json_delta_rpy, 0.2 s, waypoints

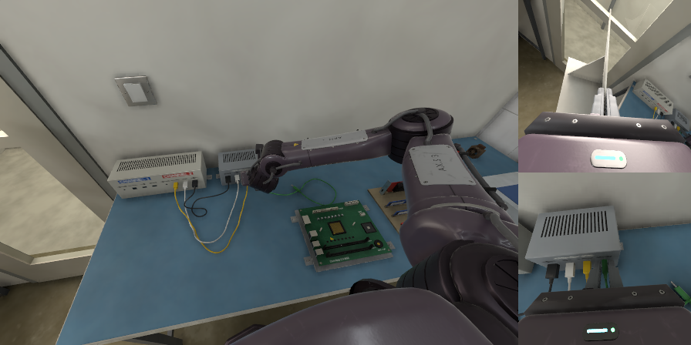R 591 -232 61, 70 -19 -69, -26 -97 0, 13. L 438 570 378, 77 -3 -63, 25 -91 34, 3. Base. Head -25 46. Camera 129 -32 598, 63 -29 -72, -42 -91 0

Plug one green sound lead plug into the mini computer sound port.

{"right": {"position": {"x": -3.1, "y": 0.4, "z": 1.4}, "rotation": {"roll": 0.1, "pitch": 0.1, "yaw": -0.1}, "grip": 0.22}, "left": {"position": {"x": -1.5, "y": 0.2, "z": 1.2}, "rotation": {"roll": -0.1, "pitch": -0.2, "yaw": 0.0}, "grip": 0.00}}
